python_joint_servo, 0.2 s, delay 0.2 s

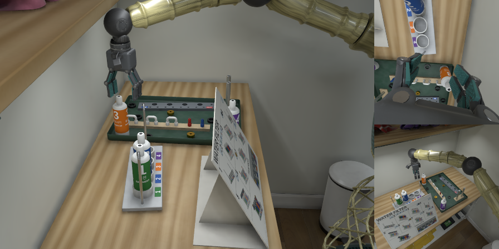R joints 114 13 46 51 -47 -79 -46, 994 -147 1030, 0 0 -100, 94 -34 0, 76. Torso joints 595. Base. Camera 815 1046 1557, -2 -88 -48, -100 2 0
arm.servo_j([1.989, 0.231, 0.803, 0.884, -0.824, -1.385, -0.808])
arm.gripper.move(0.076)
torso.move(0.595)
base.move(0.000, 0.000, 0.000)

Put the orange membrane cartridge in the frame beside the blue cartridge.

arm.servo_j([1.933, 0.258, 0.782, 0.716, -0.821, -1.438, -0.963])
